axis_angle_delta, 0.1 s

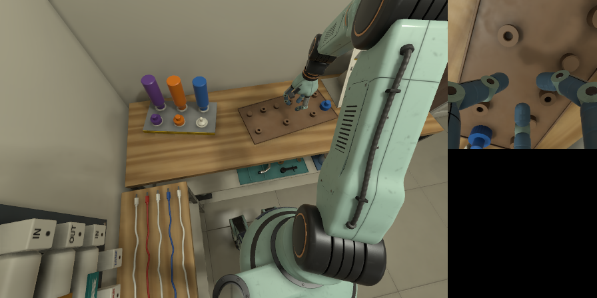R 458 -231 889, -1 1 -100, 100 -2 -1, 34, tips 0 -25 146, 22 12 146, -22 13 146. Base. Head -14 64. Camera 32 195 1507, 42 -11 -90, -25 -97 0

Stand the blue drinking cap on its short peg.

position: 0.2 -5.2 -0.2; rotation: -0.14 -0.13 0.98 1.8; thumb: 0.0 0.0 0.0; index: 0.0 0.0 0.0; middle: -0.1 0.0 0.0
base: 0.0 0.0 0.0
